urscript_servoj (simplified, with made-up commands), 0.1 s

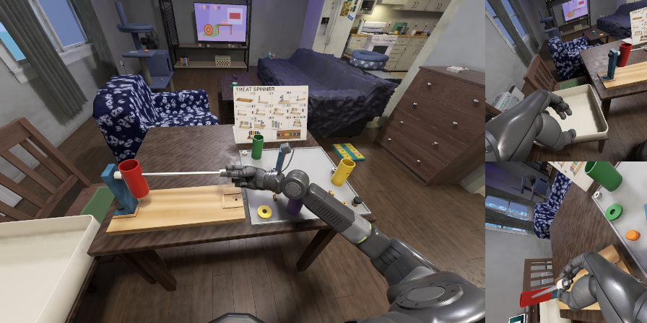R joints 19 45 -20 116 69 -34 102, 501 -132 178, 24 97 8, 81 -15 -57, 17, tips 15 30 124, 24 61 125, 6 63 125, -10 43 56, -22 42 51. L joints -8 63 63 102 92 -104 5, 311 524 275, 0 -35 -94, -100 -1 0, 26, tips 15 -26 124, 24 -67 126, 6 -67 126, -10 -41 66, -21 -39 60. Torso joints 235. Base. Head -21 37. Camera 119 -30 580, 69 -29 -67, -36 -93 4
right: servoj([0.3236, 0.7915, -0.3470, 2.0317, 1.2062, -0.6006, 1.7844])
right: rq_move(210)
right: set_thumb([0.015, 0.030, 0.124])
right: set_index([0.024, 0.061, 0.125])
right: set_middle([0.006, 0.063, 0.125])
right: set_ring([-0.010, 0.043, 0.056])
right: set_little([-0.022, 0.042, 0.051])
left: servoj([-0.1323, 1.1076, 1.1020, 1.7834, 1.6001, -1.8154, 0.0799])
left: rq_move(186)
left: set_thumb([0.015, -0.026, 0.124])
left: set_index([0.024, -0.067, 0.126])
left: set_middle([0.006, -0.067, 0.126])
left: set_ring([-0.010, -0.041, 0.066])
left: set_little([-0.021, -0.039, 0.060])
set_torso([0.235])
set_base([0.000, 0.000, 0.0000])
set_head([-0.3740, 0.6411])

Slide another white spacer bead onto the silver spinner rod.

right: servoj([0.3449, 0.7580, -0.3628, 2.0305, 1.1527, -0.6206, 1.8198])
right: rq_move(251)
right: set_thumb([0.015, 0.039, 0.121])
right: set_index([0.024, 0.056, 0.124])
right: set_middle([0.006, 0.058, 0.123])
right: set_ring([-0.010, 0.042, 0.056])
right: set_little([-0.022, 0.042, 0.050])
left: set_thumb([0.015, -0.027, 0.125])
left: set_middle([0.006, -0.068, 0.126])
set_base([0.000, 0.000, -0.0002])
